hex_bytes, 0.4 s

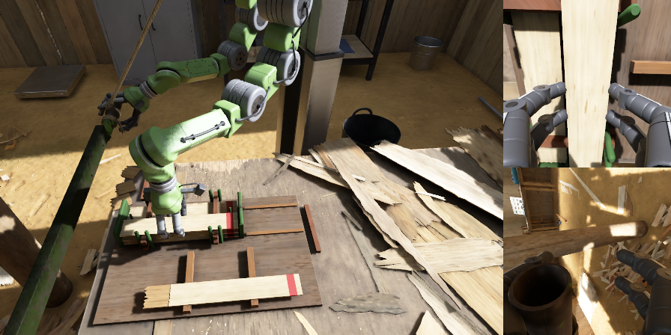R -493 620 901, -82 49 -30, 46 87 17, 73, tips 18 -46 146, 18 42 146, -18 43 146, -18 -45 146. L -201 653 474, 0 100 1, 8 1 -100, 46, tips 18 31 146, 18 -31 146, -18 -31 146, -18 31 146. Base. Camera 1438, 0 69 72, 100 0 0

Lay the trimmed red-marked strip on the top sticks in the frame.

8008008008008008006D68008008008008008008008008008007EE7FA7FE7F78107E77ED800C19800800800800800800800800800800800800800800800
